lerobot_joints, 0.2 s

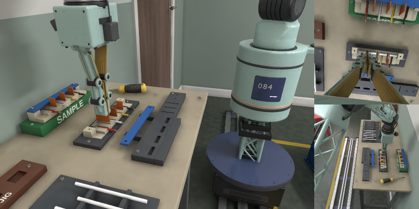R joints 35 44 90 0 45 -124, 726 -490 71, 0 0 -100, -100 2 0, 1. Torso joints 66. Base. Camera 1170 -202 336, -85 -27 -46, -29 96 -2
{"j1.pos": 35.1, "j2.pos": 44.2, "j3.pos": 90.5, "j4.pos": -0.1, "j5.pos": 45.4, "j6.pos": -124.0, "grip.pos": 1, "t1.pos": 66.2, "forward.pos": 0.0, "left.pos": 0.0, "turn_left.pos": 0.0}

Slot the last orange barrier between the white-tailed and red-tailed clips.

{"j1.pos": 35.1, "j2.pos": 44.4, "j3.pos": 90.5, "j4.pos": -0.1, "j5.pos": 45.2, "j6.pos": -124.0, "grip.pos": 0, "t1.pos": 66.2, "forward.pos": 0.0, "left.pos": 0.0, "turn_left.pos": 0.0}
